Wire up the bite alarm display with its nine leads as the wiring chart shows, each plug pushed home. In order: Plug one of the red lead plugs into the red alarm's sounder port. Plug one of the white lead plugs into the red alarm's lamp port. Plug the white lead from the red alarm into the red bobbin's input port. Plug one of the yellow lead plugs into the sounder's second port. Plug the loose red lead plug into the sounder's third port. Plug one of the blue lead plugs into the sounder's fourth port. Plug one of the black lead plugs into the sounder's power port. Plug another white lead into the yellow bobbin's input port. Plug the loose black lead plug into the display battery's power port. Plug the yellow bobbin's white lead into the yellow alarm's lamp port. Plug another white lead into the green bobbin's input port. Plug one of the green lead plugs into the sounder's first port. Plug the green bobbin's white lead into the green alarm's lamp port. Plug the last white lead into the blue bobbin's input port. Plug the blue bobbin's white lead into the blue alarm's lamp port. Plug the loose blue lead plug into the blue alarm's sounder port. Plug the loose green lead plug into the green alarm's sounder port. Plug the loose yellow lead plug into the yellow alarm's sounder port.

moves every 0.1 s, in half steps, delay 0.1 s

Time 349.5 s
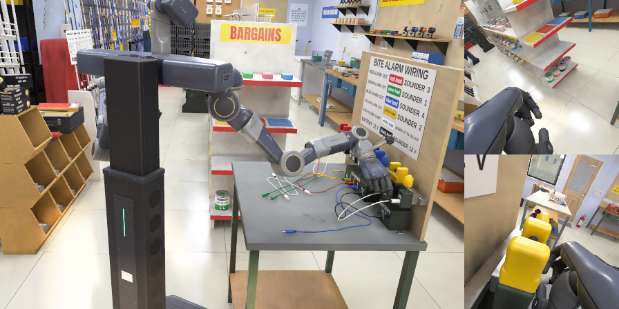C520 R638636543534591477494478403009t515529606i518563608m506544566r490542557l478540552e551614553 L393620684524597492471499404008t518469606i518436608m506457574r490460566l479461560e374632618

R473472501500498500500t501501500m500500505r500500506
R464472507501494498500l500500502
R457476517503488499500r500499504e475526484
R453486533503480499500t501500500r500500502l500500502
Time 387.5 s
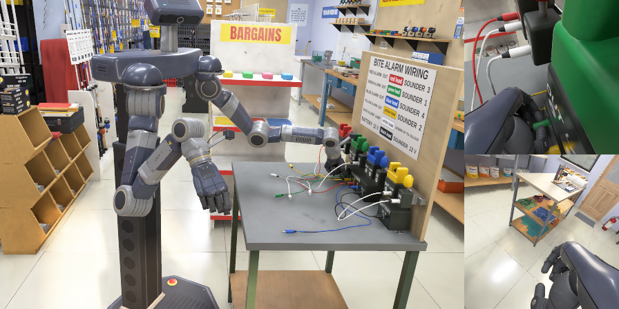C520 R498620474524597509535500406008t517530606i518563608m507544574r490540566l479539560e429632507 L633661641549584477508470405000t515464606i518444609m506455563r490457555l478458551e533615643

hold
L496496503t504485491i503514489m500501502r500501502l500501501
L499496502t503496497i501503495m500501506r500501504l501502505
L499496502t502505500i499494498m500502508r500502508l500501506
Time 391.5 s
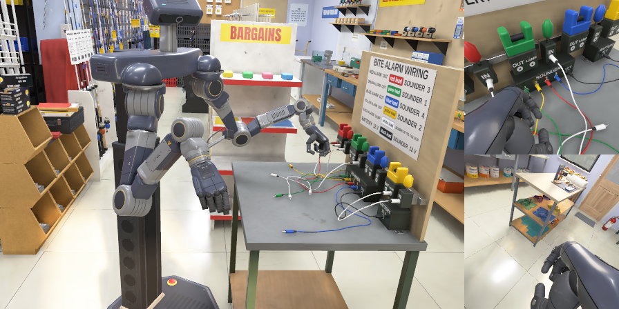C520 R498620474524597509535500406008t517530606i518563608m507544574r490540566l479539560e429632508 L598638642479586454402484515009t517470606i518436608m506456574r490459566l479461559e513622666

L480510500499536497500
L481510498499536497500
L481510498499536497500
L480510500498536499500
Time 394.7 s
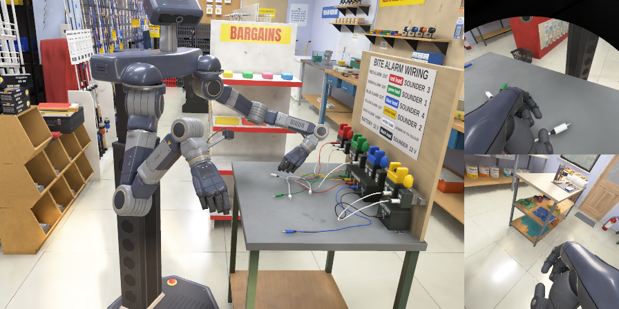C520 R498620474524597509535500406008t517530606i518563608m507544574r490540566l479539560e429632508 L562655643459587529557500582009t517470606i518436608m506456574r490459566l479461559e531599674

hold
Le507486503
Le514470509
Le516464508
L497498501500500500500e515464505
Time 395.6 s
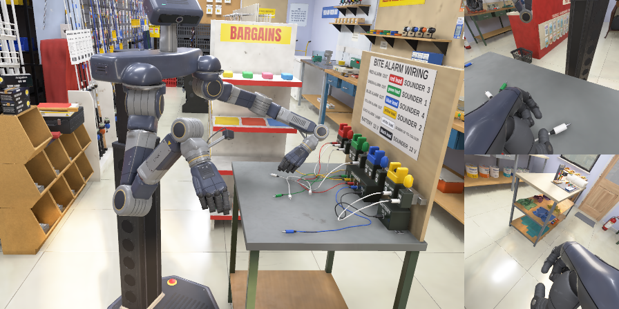C520 R498620474524597509535500406008t517530606i518563608m507544574r490540566l479539560e429632508 L562655643459587529557500582009t517470606i518436608m506456574r490459566l479461559e536588676

hold
L494500504497494496500
L490504507493488490500
L484508510492480485500e460502548
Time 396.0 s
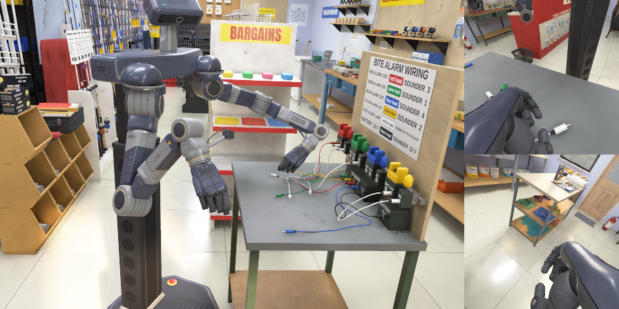C520 R498620474524597509535500406008t517530606i518563608m507544574r490540566l479539560e429632507 L562655643459587528557500582009t517470606i518436608m506456574r490459566l479461559e535588678

L481510513489476482500
L480510515490474480500
L481512513490472478500
L482514511491476481500
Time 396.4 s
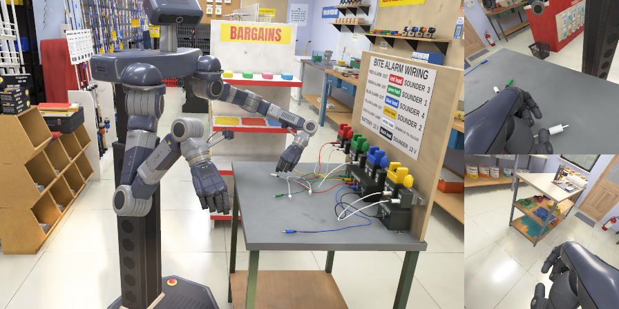C520 R498620474524597509535500406008t517530606i518563608m507544574r490540566l479539560e429632507 L559658646468594515541500591009t517470606i518436608m506456574r490459566l479461559e523589690

L485516508494482484500
L491524505498488490500
L495528502
L498524499502500510500
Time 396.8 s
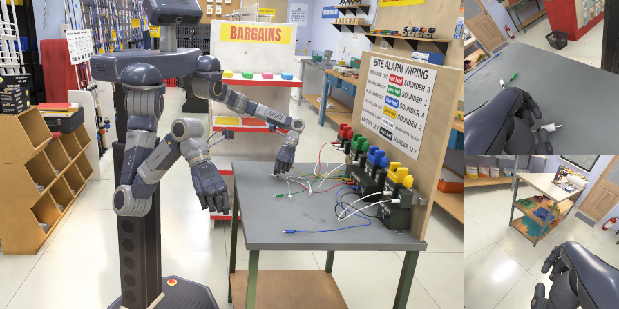C520 R498620474524597509535500406008t517530606i518563608m507544574r490540566l479539560e429632507 L556663647478597507527500596009t517470606i518436608m506456574r490459566l479461559e511593696

L500516500504500520500e539498478
L500508500508500526500
L500502500509500528500
L500500500508500526500
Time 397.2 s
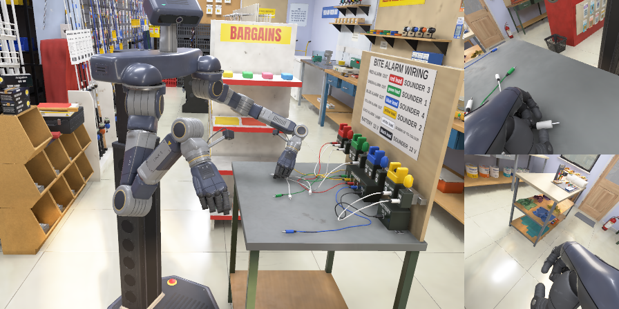C520 R498620474524597509535500406008t517530606i518563608m507544574r490540566l479539560e429632507 L556667648466593510527500596009t517470606i518436608m506456574r490459566l479461559e517594692

L498500499506500520500
hold
L498498499501500503500
hold
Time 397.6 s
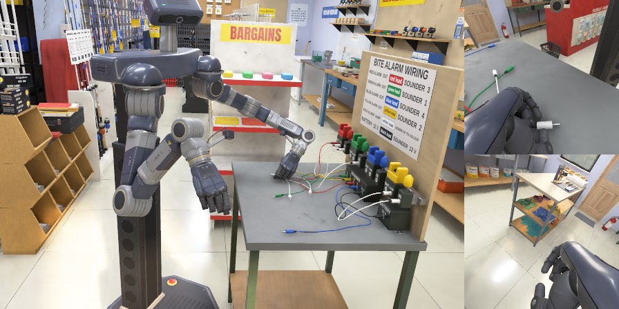C520 R498620474524597509535500406008t517530606i518563608m507544574r490540566l479539560e429632507 L556667647452587513527500596009t517470606i518436608m506456574r490459566l479461559e524595686

hold
hold
L497502501500504500500
L497504501l501500501
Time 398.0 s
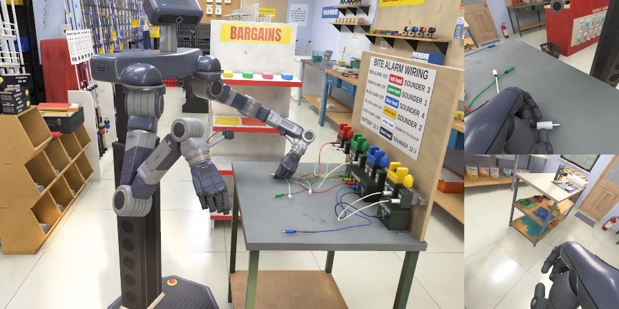C520 R498620474524597509535500406008t517530606i518563608m507544574r490540566l479539560e429632507 L556666647452587513526500596009t517470606i518436608m506456574r490459566l479461559e524595686

hold
L496500498500502500500
Lt500496500i500504500
Lt500495500i500505500
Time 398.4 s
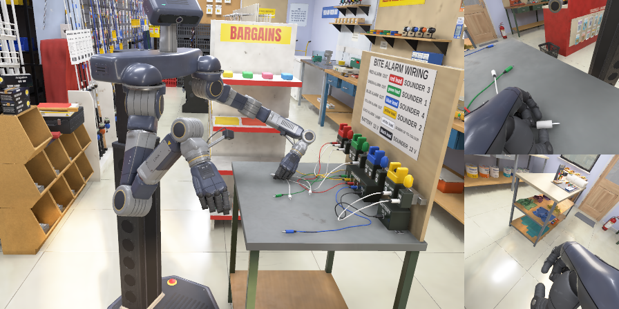C520 R498620474524597509535500406008t517530606i518563608m507544574r490540566l479539560e429632507 L556667648452587514528500596009t517470606i518436608m506456574r490459566l479461560e524595685

Ll499500500
Li500505500
Li500505500
Lt500501499i500502499
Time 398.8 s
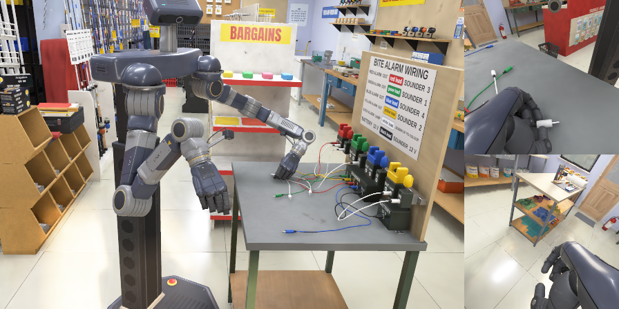C520 R498620474524597509535500406008t517530606i518563608m507544574r490540566l479539560e429632507 L556667648452587514529500596002t517466606i518441608m506456574r490459566l479461560e524595685

Lt501497498i501504498m500500498r500500498l501499498
Lt501496498i501504497m500500497r500500497
Li501504498m500500497l501499497
Lm500500497r500500497
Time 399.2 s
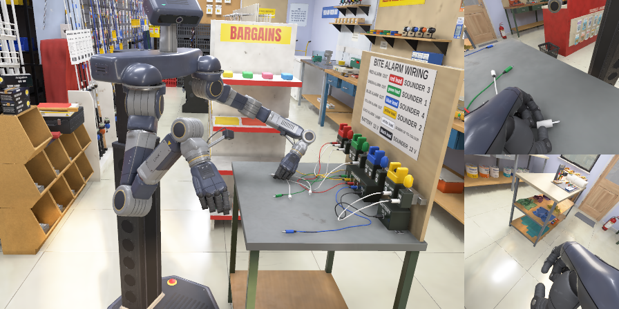C520 R498620474524597509535500406008t517530606i518563608m507544574r490540566l479539560e429632507 L556667647452587514529500596001t518466606i519443608m506456572r490459564l479461558e524595685

Lm500500497r500500497l500500498
L499494502m500500497l500500498
L499486502i500504499m500500497r500500497l500500498
L497478501
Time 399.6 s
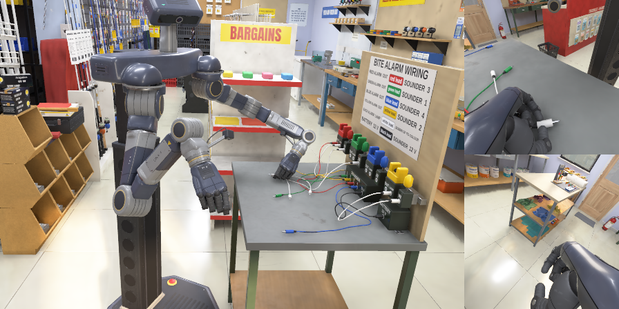C520 R498620474524597509535500406008t517530606i518563608m507544574r490540566l479539560e429632507 L556667647452587514529500596001t518466606i519443607m506456568r491459561l479460555e524595685

L497472501t500496498m500500497r499499498l500499498
L498468499e500482509
L498468499e503480508
L498480499m500499499r500499499l500499499
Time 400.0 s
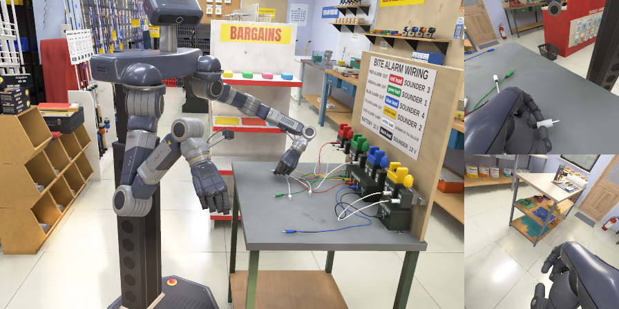C520 R498620474524597509535500406008t517530606i518563608m507544574r490540566l479539560e429632507 L556662648452587514529500596001t518466606i519444608m506456566r490459559l479460553e524592687

hold
hold
hold
L503496499500496500500t500494498i501506497m500500501
L508492497500490500500t501488494i502511493r500500501l501501501
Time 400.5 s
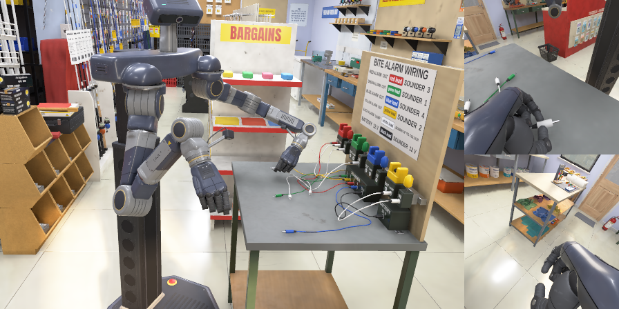C520 R498620474524597509535500406008t517530606i518563608m507544574r490540566l479539560e429632507 L556659648452587514529500596001t518466606i519444608m506455564r490458558l478458552e524591688

L517488497503482499500t502481489i504517489l501501500
L524484496503476499500t502480488i504518488m500500499r500499499l500500499
L529480494503470499500
L534478494503466499500t502482489i504517488m500500498r500499498
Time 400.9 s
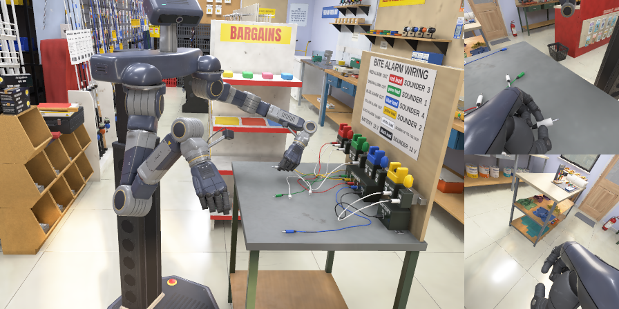C520 R498620474524597509535500406008t517530606i518563608m507544574r490540566l479539560e429632507 L560656647451587509517499599000t518465606i519444608m506455565r490458558l479459552e523590689

L533480496500464500500t501487492i503514491m500499498r500499498l500499499
L529482494500464500500t500491495i502510494l500499499e489494510
L523484493503464499500e484492515
L520486496503464499500e478494518
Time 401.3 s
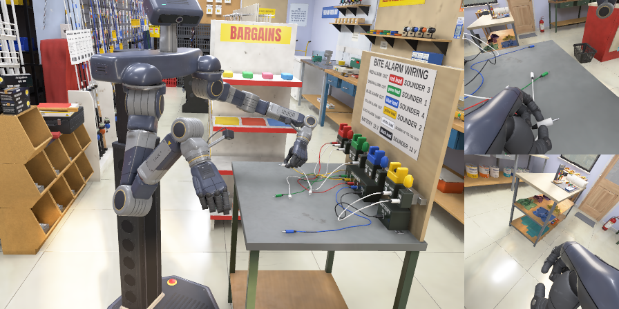C520 R498620474524597509535500406008t517530606i518563608m507544574r490540566l479539560e429632507 L567652645450586496489498599000t518465606i519444608m507455562r490456556l478458551e522590690

L517488497502464501500e475502517
L515488496502464501500e475502517
L515486496503464499500
L515486496503464499500
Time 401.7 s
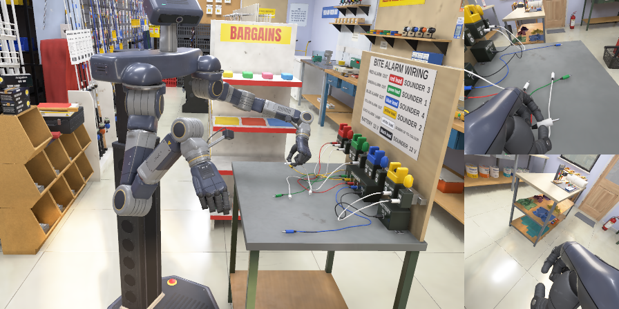C520 R498620474524597509535500406008t517530606i518563608m507544574r490540566l479539560e429632508 L571650644452586486466496594001t518465607i519444608m507454562r490456555l478458551e517589694

L517488497502464501500t500490494
L515488496500464500500t500489494i502511493
L515488496500464500500e477494516
L515488496502464501500
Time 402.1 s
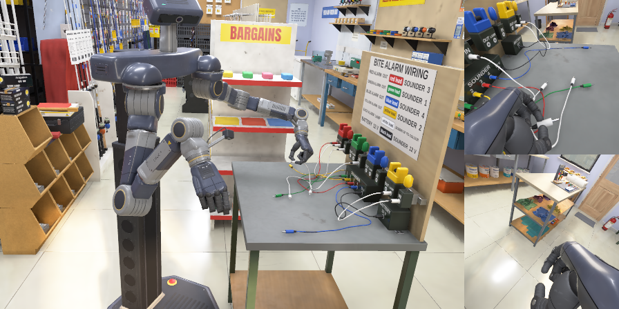C520 R498620474524597509535500406008t517530606i518563608m507544574r490540566l479539560e429632508 L576647642458586473438494579001t518465606i519444608m507454562r490456555l478458551e510589698

L515486496502464501500i502512493
L515486496502464501500
L515488496502464501500
L515488496501464503500t501488493
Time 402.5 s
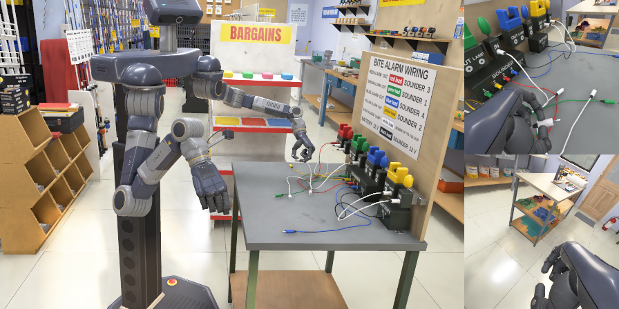C520 R498620474524597509535500406008t517530606i518563608m507544574r490540566l479539560e429632507 L580644641466586463419493558001t518465607i523444609m507454562r490456555l478458551e506588701

L515486496501464503500t502489494i497509494e490476511
L515486496502464501500t503490494e493472510
L515488496502464501500e496472509
L515488496500464500500e500464509
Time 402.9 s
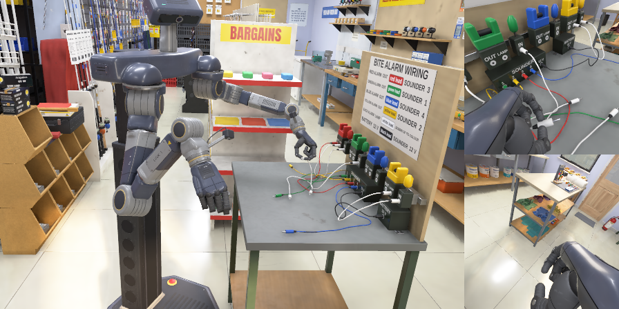C520 R498620474524597509535500406008t517530606i518563608m507544574r490540566l479539560e429632508 L585642640475586456406491534001t517465606i519444608m507454562r490456555l478458551e503583703

L515488496499464502500e506460507
L515486496501464503500
L514486493501464503500
L514486493499464502500
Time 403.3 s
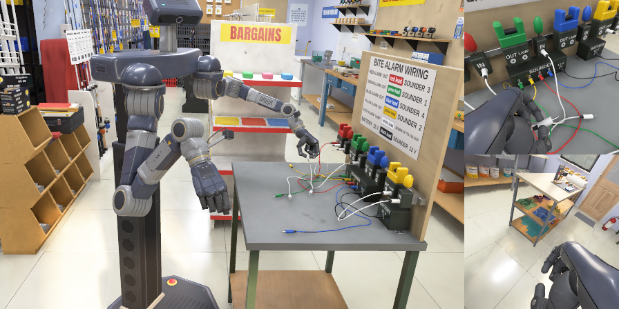C520 R498620474524597509535500406008t517530606i518563608m507544574r490540566l479539560e429632507 L589639639487586451401489507001t518465606i519444608m507454562r490456555l478458551e504574705

L513488495499464502500
L513488495499464502500
L514486493499462502500e522474490
L517486492499462502500e522490490
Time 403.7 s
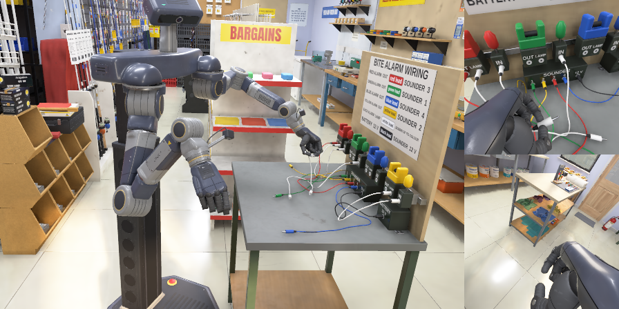C520 R498620474524597509535500406008t517530606i518563608m507544574r490540566l479539560e429632507 L593637638499586449403488480001t518465606i519444608m507454562r490456555l478458551e508564704

L516488494499462502500
L516488494499464502500
L515486496499464502500
L514486493499464502500e531512481
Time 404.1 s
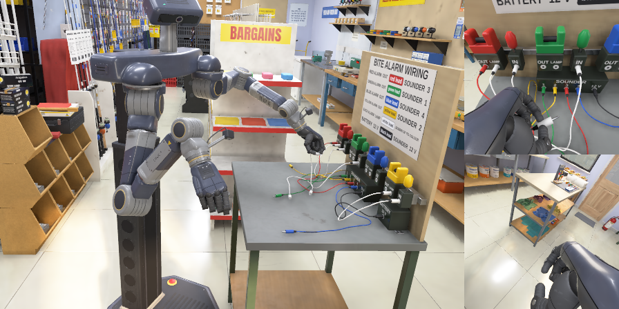C520 R498620474524597509535500406008t517530606i518563608m507544574r490540566l479539560e429632508 L598634636512586450412486454001t518465606i519444608m507454562r490456555l478458551e513565702

L516486494497462501500e534506478
L516486494497462501500
L514488493499464502500
L514488493499464502500
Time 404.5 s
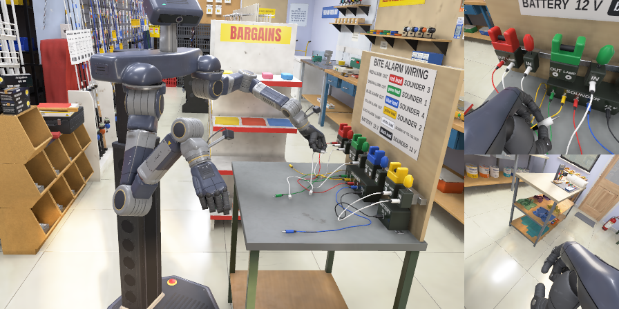C520 R498620474524597509535500406008t517530606i518563608m507544574r490540566l479539560e429632508 L602631635525585454429484431001t518465606i519444608m507454562r490456555l478458551e519567698

L517488492500464500500
L517492492499464502500e544500463
L521496492497464501500e542498462
L526502492498464499500
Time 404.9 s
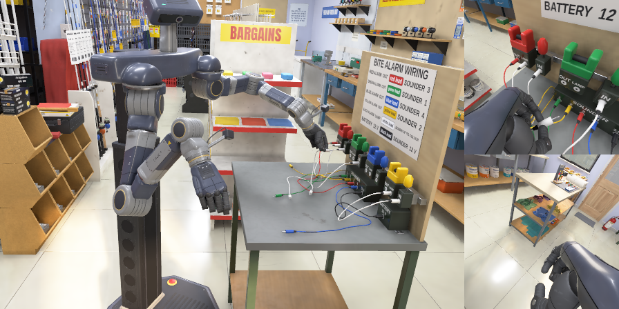C520 R498620474524597509535500406008t517530606i518563608m507544574r490540566l479539560e429632507 L606630634536585462451483415001t518465606i519444608m507454562r490456555l478458551e528568691

L530510492499464502500
L535514492497464501500
L536516493498464499500
L536516493498466499500
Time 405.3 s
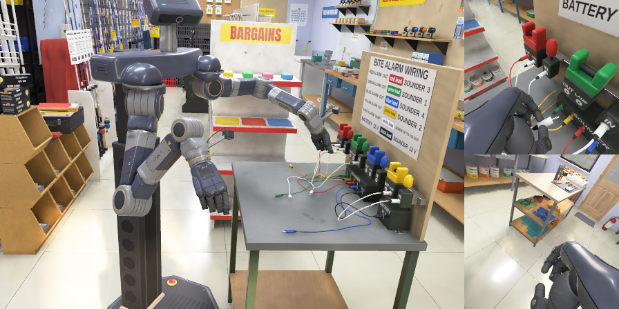C520 R498620474524597509535500406008t517530606i518563608m507544574r490540566l479539560e429632508 L614631633544585472477481405001t518465606i519444608m507454562r490456555l478458551e537571681

L532514493498470499500e532510445
L527512495500474500500e529502447
L520506496500480500500e518504462
L510504498500488500500
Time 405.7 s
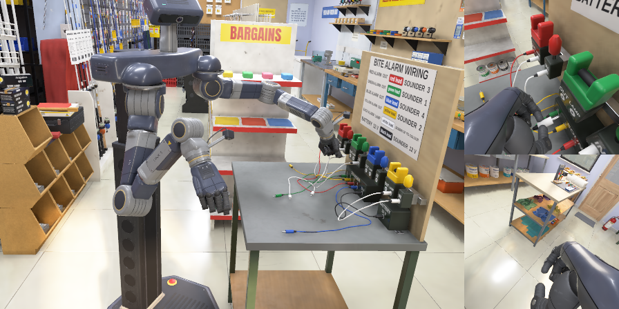C520 R498620474524597509535500406008t517530606i518563608m507544574r490540566l479539560e429632508 L622635632550585482500480402001t518465606i519444608m507454562r490456555l478458551e544574669

L503502499500494500500
hold
L497498501
hold
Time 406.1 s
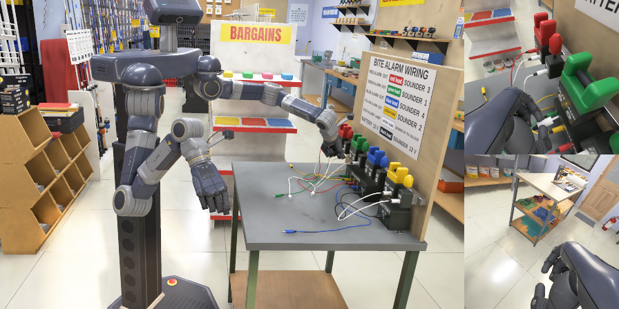C520 R498620474524597509535500406008t517530606i518563608m507544574r490540566l479539560e429632507 L624636631551585485506480402001t518465606i519444608m507454562r490456555l478458551e545575665

hold
hold
L500498500498502504500
L502498501498502508500
L505496503499504513500t500491496
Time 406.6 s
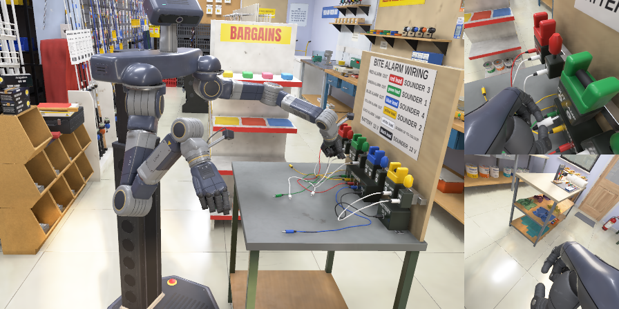C520 R498620474524597509535500406008t517530606i518563608m507544574r490540566l479539560e429632507 L624636631549585484505479402001t518465606i519444608m507454562r490456555l478458551e545575665

L506496501500506515500
L506496501499506517500
L506498501499504517500
L508498502500504515500
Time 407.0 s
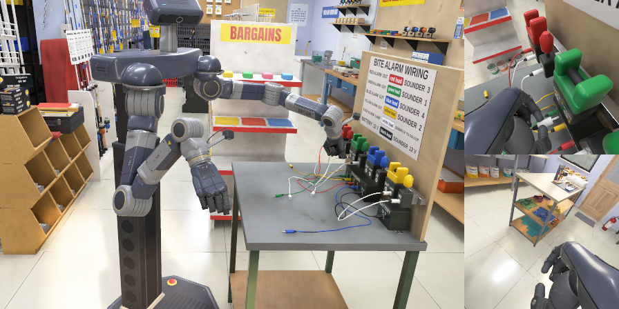C520 R498620474524597509535500406008t517530606i518563608m507544574r490540566l479539560e429632507 L625636631539590482504479402001t518465606i519444608m507454562r490456555l478458551e547574662

L506498501499504511500
L506498501
L508498502
L508498502
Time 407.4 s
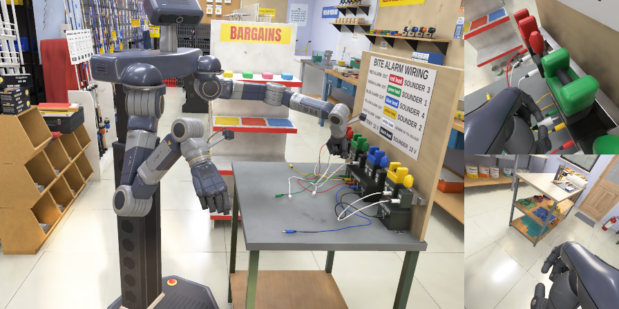C520 R498620474524597509535500406008t517530606i518563608m507544574r490540566l479539560e429632507 L627636631531593481504479402001t518465606i519444608m507454562r490456555l478458551e548573658

L506498501
L504498500
hold
L500498500t501490495i502510494
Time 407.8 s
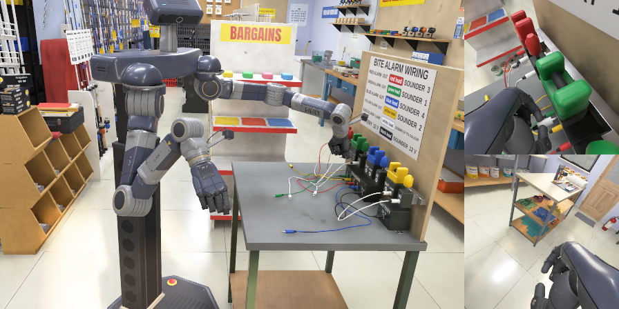C520 R498620474524597509535500406008t517530606i518563608m507544574r490540566l479539560e429632507 L629636632531593481504479402001t518465606i519444608m507454562r490456555l478458551e549574657

Lt501488494i503512492
Lt501486493i503514491
Lt502484491i504515489
Lt502482490i504517488
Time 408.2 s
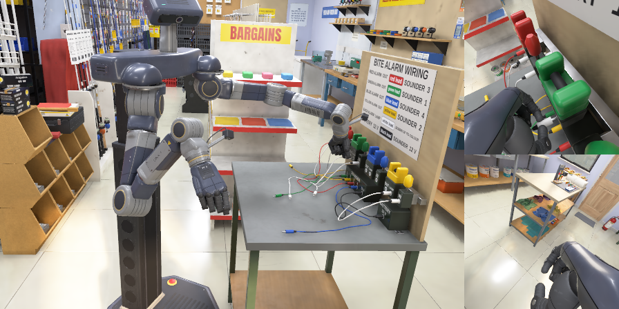C520 R498620474524597509535500406008t517530606i518563608m507544574r490540566l479539560e429632507 L629636632531593481504479402000t518465606i519444608m507454562r490456555l478458551e549574657

L500498500t502481488i504519486
L504498500500498500500
L509498500502494501500
L514496502502492501500i504519486
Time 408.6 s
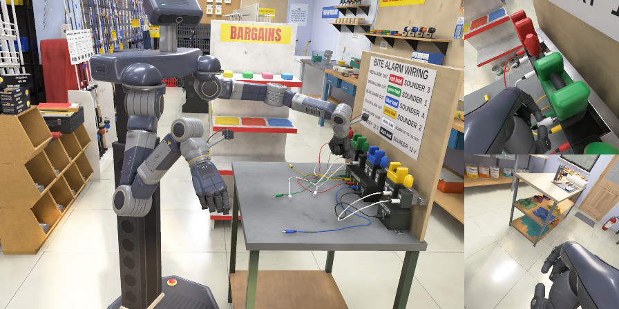C520 R498620474524597509535500406008t517530606i518563608m507544574r490540566l479539560e429632507 L629636632531593481505479402000t518464606i519444608m507454562r490456555l478458551e549574656

L517496501499494502500
L514496502500496500500
L514496504
L514496504
